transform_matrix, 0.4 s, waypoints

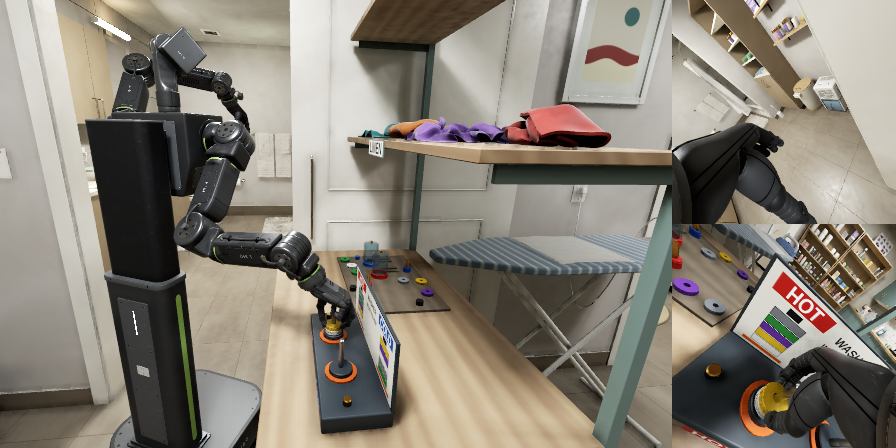R -154 -607 73, 0 0 -100, 31 -95 0, 28, tips 12 15 104, 20 57 105, 6 55 105, -9 36 47, -18 35 43. L 472 33 493, 0 0 -100, -100 0 0, 81, tips 13 10 103, 18 -89 104, 3 -90 105, -11 -90 102, -24 -88 86. Base. Camera -781 -802 493, 92 29 -27, 31 -95 2
right matrix: 0.951 0.310 -0.004 -0.154 0.310 -0.951 -0.002 -0.607 -0.005 0.001 -1.000 0.073; gripper: 0.028; thumb: 0.012 0.015 0.104; index: 0.020 0.057 0.105; middle: 0.006 0.055 0.105; ring: -0.009 0.036 0.047; little: -0.018 0.035 0.043
left matrix: 0.002 -1.000 -0.001 0.472 -1.000 -0.002 0.001 0.033 -0.001 0.001 -1.000 0.493; gripper: 0.081; thumb: 0.013 0.010 0.103; index: 0.018 -0.089 0.104; middle: 0.003 -0.090 0.105; ring: -0.011 -0.090 0.102; little: -0.024 -0.088 0.086
base: 0.000 0.000 0.000

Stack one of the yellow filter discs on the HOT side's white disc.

right matrix: 0.951 0.310 -0.003 -0.154 0.310 -0.951 0.000 -0.607 -0.003 -0.001 -1.000 0.073; gripper: 0.032; thumb: 0.012 0.013 0.105; index: 0.020 0.059 0.105; middle: 0.007 0.057 0.105
left matrix: 0.002 -1.000 -0.002 0.472 -1.000 -0.002 0.002 0.032 -0.002 0.002 -1.000 0.493
